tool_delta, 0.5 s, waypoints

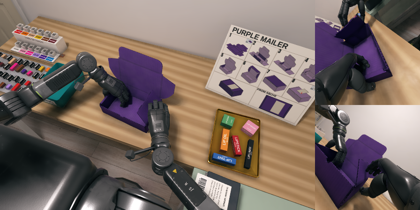R -6 668 415, -4 69 72, -8 -73 68, 51, tips 15 14 125, 21 79 125, 4 80 125, -12 80 122, -28 82 110. L -178 736 520, -4 100 1, -95 -4 31, 49, tips 15 -13 125, 22 -77 125, 4 -77 125, -12 -74 122, -27 -76 109. Base. Camera 754, 1 83 56, 100 -2 0

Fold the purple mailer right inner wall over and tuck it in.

R505505513517522466501t500500500i501502501m500500500r500500500l500499500 L500503511497500499501t499499500i498497500m500499501r500500500l500500500 B500500500
